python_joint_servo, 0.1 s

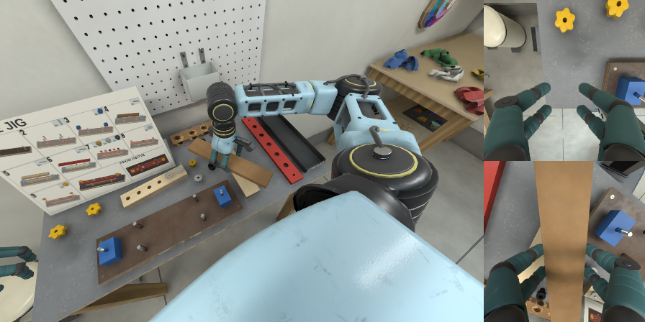R joints 66 64 -72 126 79 -93 -50, 386 -222 113, 0 -1 -100, -35 94 -1, 50, tips 19 -33 131, 19 33 131, -19 34 131, -19 -33 131. L joints 112 70 -122 108 -86 77 -67, 444 334 122, 0 0 -100, -22 -98 0, 38, tips 19 27 131, 19 -27 131, -19 -27 131, -19 27 131. Torso joints 687. Base. Camera 108 -46 576, 43 -37 -82, -64 -76 0
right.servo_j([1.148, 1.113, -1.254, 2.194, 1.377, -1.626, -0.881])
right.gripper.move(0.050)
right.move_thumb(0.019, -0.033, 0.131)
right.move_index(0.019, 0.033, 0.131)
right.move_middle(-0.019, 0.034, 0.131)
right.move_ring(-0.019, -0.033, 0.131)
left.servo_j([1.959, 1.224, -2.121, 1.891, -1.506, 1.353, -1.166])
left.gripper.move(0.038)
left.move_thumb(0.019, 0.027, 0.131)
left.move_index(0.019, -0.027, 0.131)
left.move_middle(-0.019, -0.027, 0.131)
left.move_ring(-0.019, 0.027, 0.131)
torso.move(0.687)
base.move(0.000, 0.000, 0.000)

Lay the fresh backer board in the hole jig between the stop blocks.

right.servo_j([1.192, 0.890, -1.280, 2.180, 1.374, -1.699, -0.962])
right.gripper.move(0.035)
right.move_thumb(0.019, -0.015, 0.127)
right.move_index(0.019, 0.006, 0.123)
right.move_middle(-0.019, 0.006, 0.123)
right.move_ring(-0.019, -0.006, 0.123)
left.servo_j([1.960, 1.225, -2.120, 1.892, -1.506, 1.352, -1.167])
left.gripper.move(0.037)
